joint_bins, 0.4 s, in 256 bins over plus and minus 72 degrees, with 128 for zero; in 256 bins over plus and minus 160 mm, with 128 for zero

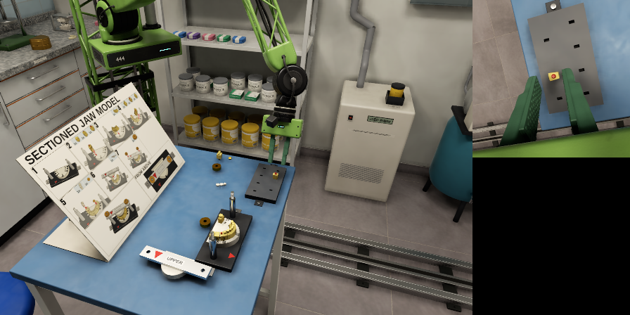R joints -11 59 89 -51 30 109, 1005 80 926, 26 -35 -90, -81 -59 0, 28. Torso joints 816. Base. Camera 1589 -490 1513, -66 48 -57, 59 81 -1

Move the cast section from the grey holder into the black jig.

128 128 128 125 129 131 69 128 128 128 128
